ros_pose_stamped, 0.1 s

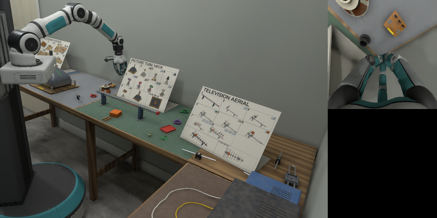R 571 506 128, 10 9 -99, 71 69 13, 7, tips 0 -7 147, 10 -3 148, 7 12 147, -7 12 147, -10 -3 148. Base. Camera 452 -1403 676, 23 89 -40, 97 -21 7
pose: {position: {x: 0.5713, y: 0.5058, z: 0.1275}, orientation: {x: 0.387, y: 0.920, z: 0.061, w: 0.027}}
gripper: {position: 0.0070}
thumb: {thumb_x: 0.0000, thumb_y: -0.0068, thumb_z: 0.1470}
index: {index_x: 0.0103, index_y: -0.0026, index_z: 0.1479}
middle: {middle_x: 0.0071, middle_y: 0.0119, middle_z: 0.1468}
ring: {ring_x: -0.0070, ring_y: 0.0119, ring_z: 0.1470}
little: {little_x: -0.0102, little_y: -0.0026, little_z: 0.1480}
base: {forward: 0.0000, left: 0.0000, turn_left: 0.000}

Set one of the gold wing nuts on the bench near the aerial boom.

pose: {position: {x: 0.5351, y: 0.4721, z: 0.1430}, orientation: {x: 0.380, y: 0.923, z: 0.055, w: 0.024}}
gripper: {position: 0.0000}
thumb: {thumb_x: 0.0000, thumb_y: 0.0004, thumb_z: 0.1428}
index: {index_x: -0.0014, index_y: 0.0001, index_z: 0.1407}
middle: {middle_x: 0.0026, middle_y: 0.0023, middle_z: 0.1414}
ring: {ring_x: -0.0030, ring_y: 0.0020, ring_z: 0.1419}
little: {little_x: 0.0017, little_y: 0.0003, little_z: 0.1409}
